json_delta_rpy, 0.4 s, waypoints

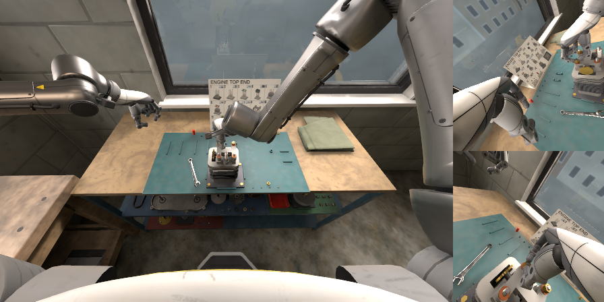R 554 30 212, 1 6 -100, 94 33 3, 1, tips 18 38 122, 19 62 123, 7 48 72, -12 45 64. L 581 287 296, 0 0 -100, -81 58 0, 13, tips 16 -30 123, 18 -72 124, 7 -47 80, -11 -44 71. Base. Head 0 50. Camera 133 2 668, 64 0 -77, 0 -100 0

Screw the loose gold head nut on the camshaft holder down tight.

{"right": {"position": {"x": -0.6, "y": 0.1, "z": -0.7}, "rotation": {"roll": -0.1, "pitch": -0.1, "yaw": 0.1}, "grip": 0.08, "thumb": {"thumb_x": -1.1, "thumb_y": -4.5, "thumb_z": 0.0}, "index": {"index_x": -1.2, "index_y": 5.9, "index_z": 0.2}, "middle": {"middle_x": 0.0, "middle_y": -1.1, "middle_z": 5.6}, "ring": {"ring_x": 1.1, "ring_y": -1.0, "ring_z": 5.2}}, "left": {"position": {"x": -0.5, "y": 0.3, "z": 0.2}, "grip": 0.12, "thumb": {"thumb_x": 0.1, "thumb_y": 0.1, "thumb_z": 0.0}, "index": {"index_x": 0.0, "index_y": 0.2, "index_z": -0.1}, "middle": {"middle_x": 0.0, "middle_y": 0.0, "middle_z": 0.1}, "ring": {"ring_x": 0.0, "ring_y": 0.0, "ring_z": 0.1}}, "base": {"forward": 0.1, "left": -0.1, "turn_left": 0.0}}
